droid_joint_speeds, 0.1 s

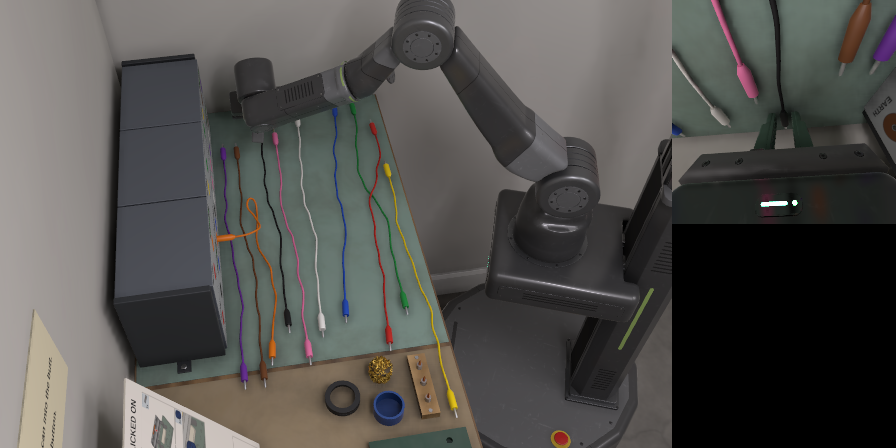R joints -5 50 68 -34 58 91, 715 -102 16, 18 -46 -87, 93 37 0, 21. Torso joints 358. Base. Camera 263 1071 1130, 15 -63 -77, -97 -22 -1

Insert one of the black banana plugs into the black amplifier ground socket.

[0.00, 0.00, 0.00, 0.00, 0.00, 0.00, 1.00, 0.000, 0.000, 0.000, 0.00]
